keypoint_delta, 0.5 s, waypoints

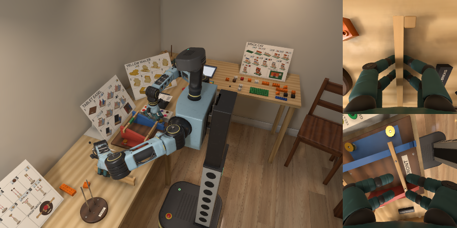R -104 1071 1241, 0 100 0, 79 0 -61, 20, tips 19 -18 109, 19 18 109, -19 18 109, -19 -18 109. L -358 1183 889, 0 100 0, 39 0 92, 5, tips 19 10 130, 19 -11 131, -19 -11 131, -19 11 130. Base. Camera 1212, 1 64 77, 100 -1 0

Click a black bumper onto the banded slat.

R489507470504501498497501503t500500500i500500500m500500500r500500500 L500474500498500496502500505t500472482i500540469m500542467r500460469 B500500500
